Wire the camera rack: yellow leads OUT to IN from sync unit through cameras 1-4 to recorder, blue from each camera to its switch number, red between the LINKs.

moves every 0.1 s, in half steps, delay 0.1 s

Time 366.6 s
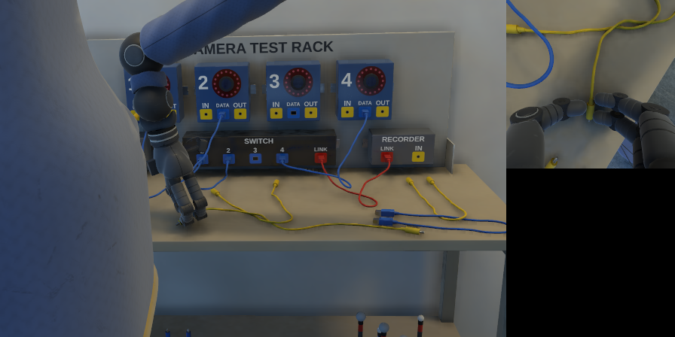C517 R462618547521598506544497410009t500483658i515514660m485514660e536481522

Rt500504500i500495500m500495500
Rt500499500i500495500m500501500
Rt500503498i500498499m500497498
Rt500510494i500494496m500491495
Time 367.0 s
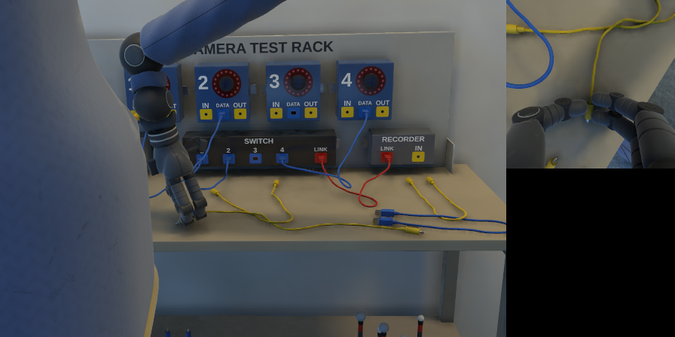C517 R462618547521598506544497410005t500484659i515510661m485512661e536481522

R499498498t500517489i500489492m500486492
Rt500519488i500487492m500484491
R499494498t500519487i500486491m500483490
R494474502
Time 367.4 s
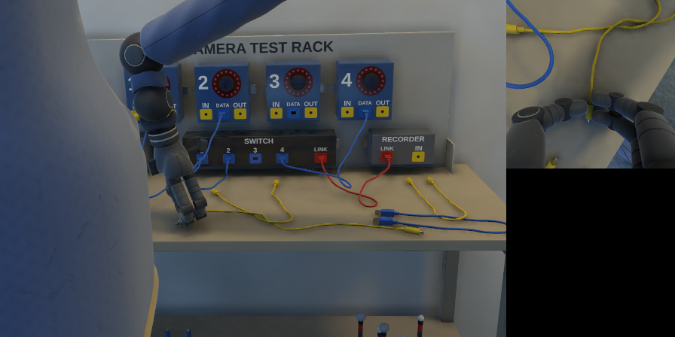C517 R463618547521598506544497410004t500485659i515510660m485512660e536481522

R490450506500504500500t500519487e491446504
R485424512497522503500e480422504
R481406518493544505500e493432498
R479400523490562508500e493432494
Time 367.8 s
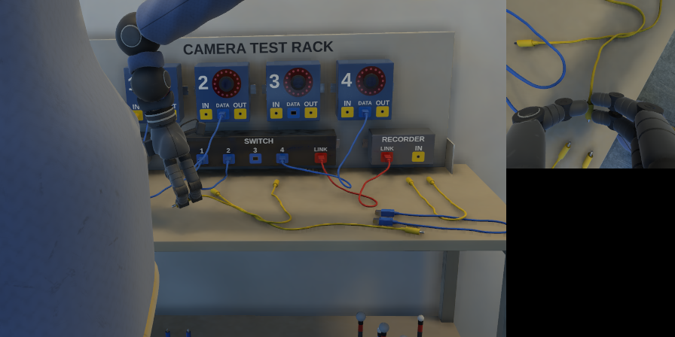C517 R461607549520598503534496406004t500485659i515510660m485512661e534470522

R476396531490576513500e492412490
R474406532491582514500e507432484
R474408532491584516500e531468479
R476418537494582517500e545498478
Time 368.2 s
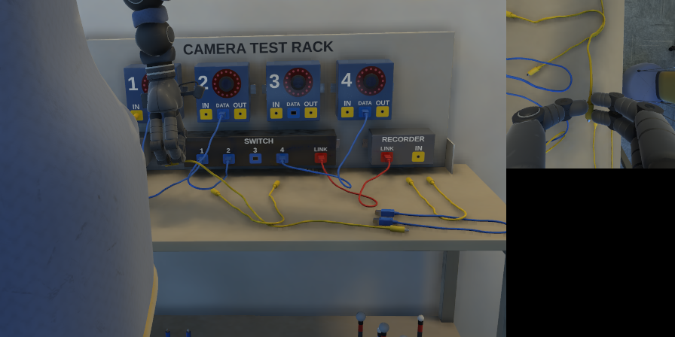C517 R455587555509599488480490403004t500485659i515510660m485512661e534454520

R475428546498582518500e550512478
R475442557500582517500e547524482
R475454568503584518500e541530484
R477470578507582517500e537534485
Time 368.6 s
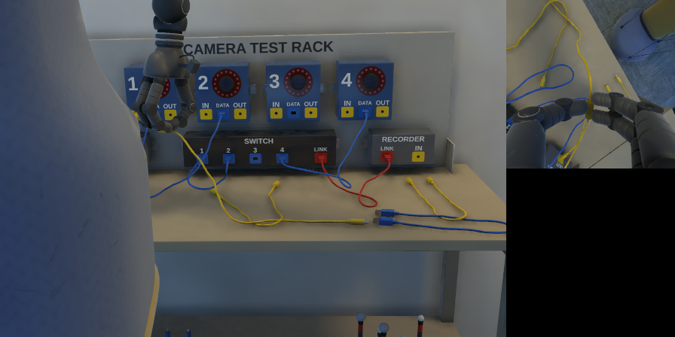C517 R450573566488599488429483432004t500485659i515510660m485512661e544455515

R478480588510582515500
R477492595511580513500
R478500603513576512500
R479520600510554509500e481538516
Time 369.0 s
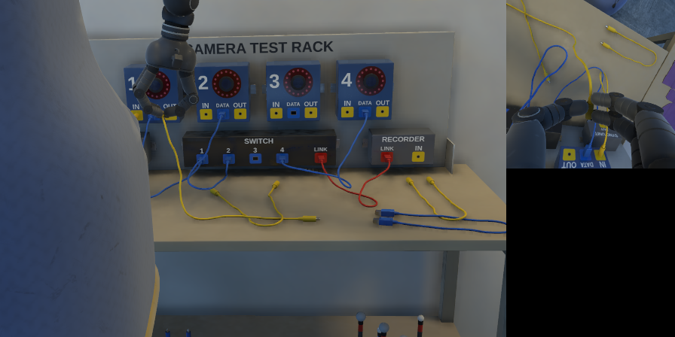C517 R445570586476597505404477482004t500485659i515510660m485512661e548462514

R487540593508528503500e461536526
R493544580504510500500e455536528
R498532567504502500500e463524521
R500518549
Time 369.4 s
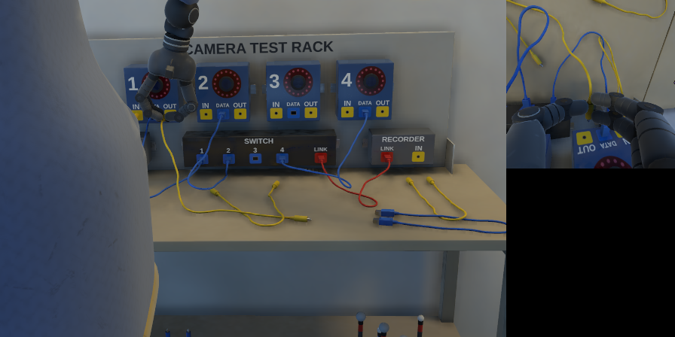C517 R443577606474596512403474501004t500485659i515510660m485512661e541469519

R500504534
R499496520
hold
hold
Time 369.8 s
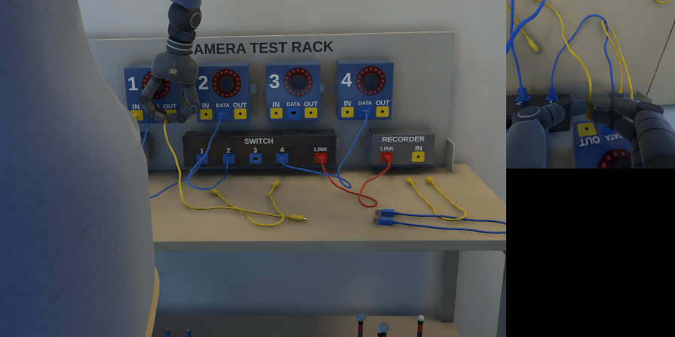C517 R444579613474596513403474500004t500485659i515510660m485512661e536470521

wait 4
R497496497
hold
hold
R500498504500502500500
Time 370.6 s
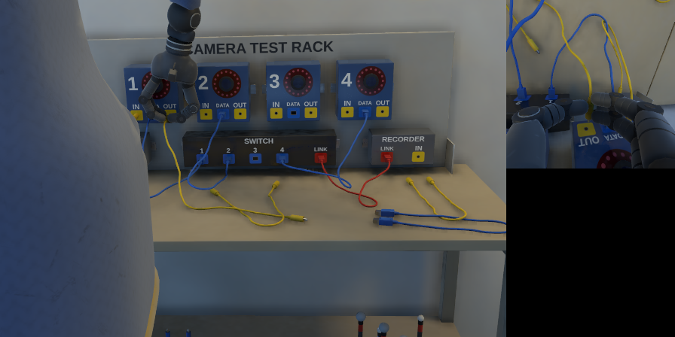C517 R443579613475596514403474500004t500485659i515510660m485512661e536470521

R500498511
R499498513498502501500
R499496513498504501500
R498496511
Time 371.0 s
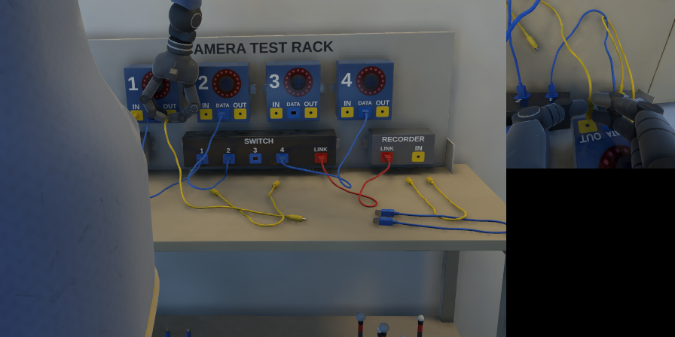C517 R444579615474596513404474502004t500485659i515510660m485512661e535471522

R498496507
R498496505
R498498505
R498498505
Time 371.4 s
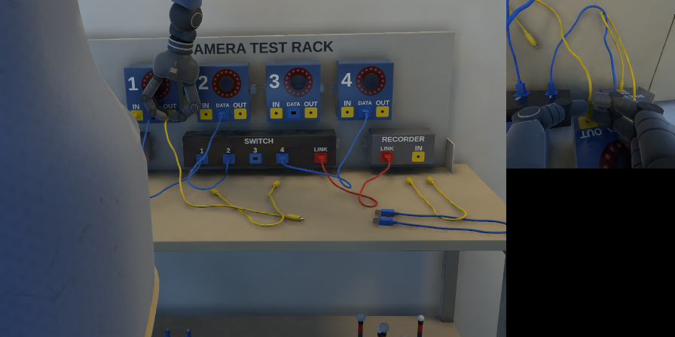C517 R444579617474596513404474503004t500485659i515510660m485512660e533471522

R498496507502500499500
hold
hold
hold
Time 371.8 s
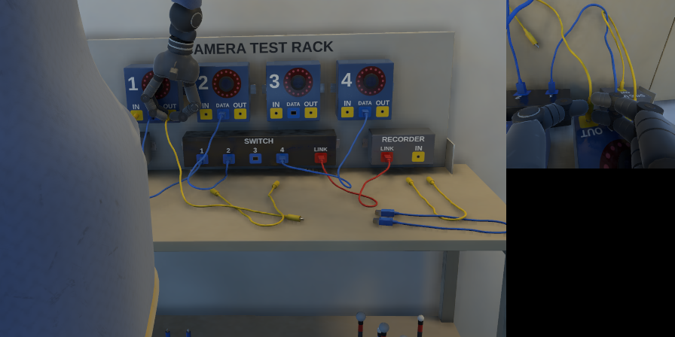C517 R444579618475596514403474503004t500485659i515510660m485512660e533471523

hold
R498496507
R498496511
R497496514
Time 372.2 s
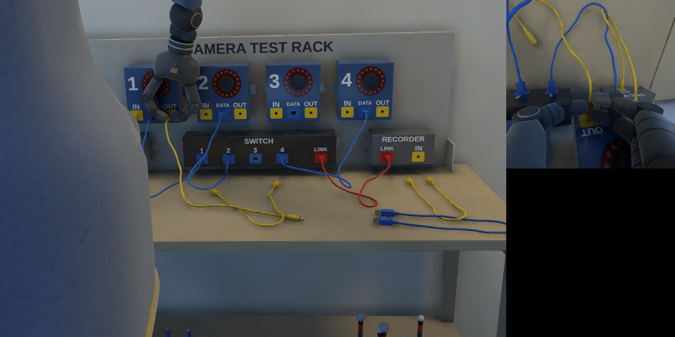C517 R444579618475596514403474503004t500485659i515509660m485512660e532471523

R497496514
R498494516
R499494520
hold
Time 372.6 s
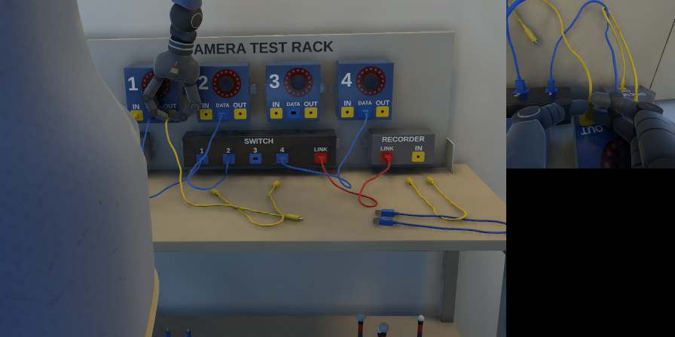C517 R444580619475596514403474502003t500485659i515509660m485512660e531472523

hold
R498494505
R498494494
R497494493
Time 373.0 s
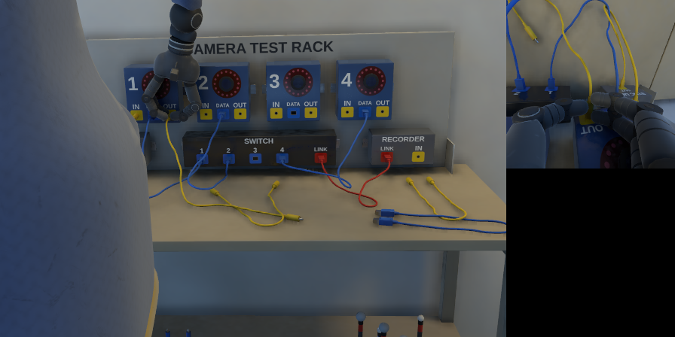C517 R444580620475596515403474501003t500485659i515509660m485512660e532472523

hold
hold
Ri500486491
Rt500513491i500492494m500489493
Rt500500498i500505498m500502498
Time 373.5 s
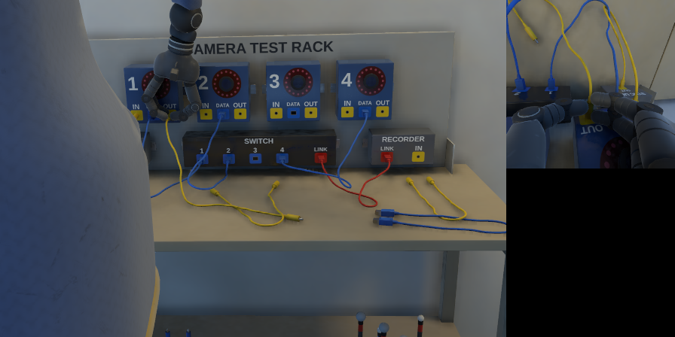C517 R444579619475596515403474501003t500485659i515509660m485511660e533471523

Rt500492499i500513500m500511499
Rt500490500i500515501m500512500
Rt500490501i500511502m500513501
Rt500496500m500506500
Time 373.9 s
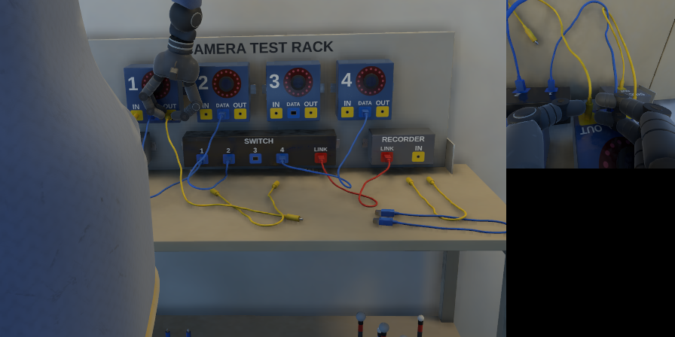C517 R444579619475596514403474502018t500479658i515519660m485519659e533471523

Rt500499500i500501500m500501500
hold
Rm500498500
hold
hold
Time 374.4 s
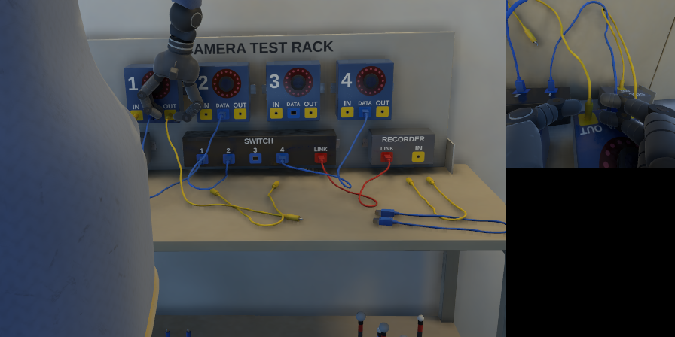C517 R444579619475596514403474503027t500475659i515524660m485524660e532471523

R503474486t500501499i500499499
R508454467t500504499i500497499m500498500e522478489
R508452428t500506498i500495498m500496499e552472473
R509466396t500507497i500494498m500495498e568482465
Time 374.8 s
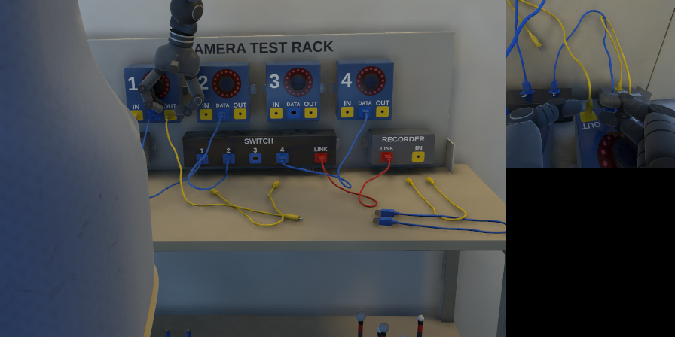C517 R445573615475596514403474503023t500477658i515522660m485522660e536469521

R542480398499502498500t500498501i500501501m500500501
R580482424499504496500t500496502m500502501
R608494458495506493500
R621496485494510491500e556494461
